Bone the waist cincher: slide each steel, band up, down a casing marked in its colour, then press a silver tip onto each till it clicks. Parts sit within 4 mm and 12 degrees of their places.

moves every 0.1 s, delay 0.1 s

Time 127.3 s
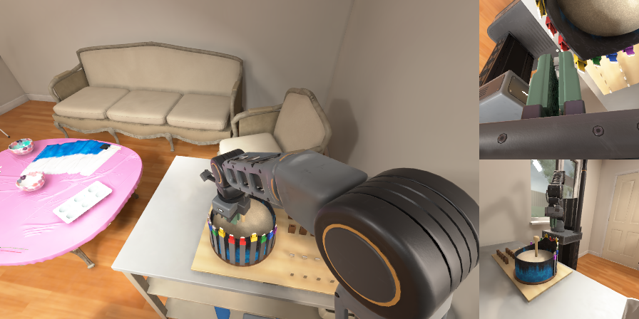C542 R492637337500600500554500584005e531546273

R484513500500501500500
R493513500
R498509500
hold
hold
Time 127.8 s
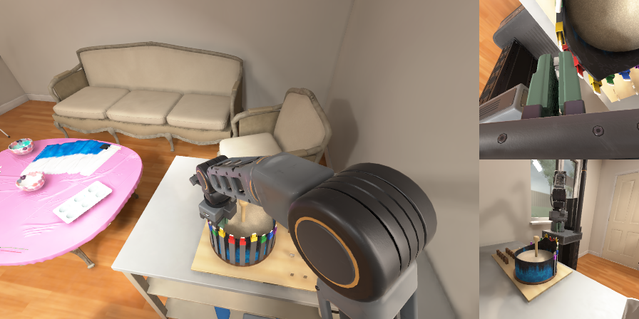C542 R486642337500600500555500583005e526549277

hold
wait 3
R500507501
R501513501
R501516501
R501514500
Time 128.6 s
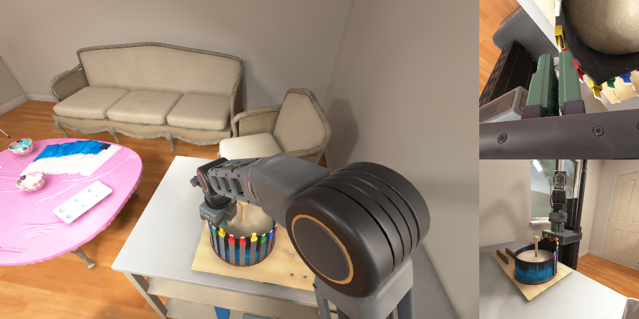C542 R486645338500600500555500583005e525549278

R500512500
R500509500
R500505500
hold
hold
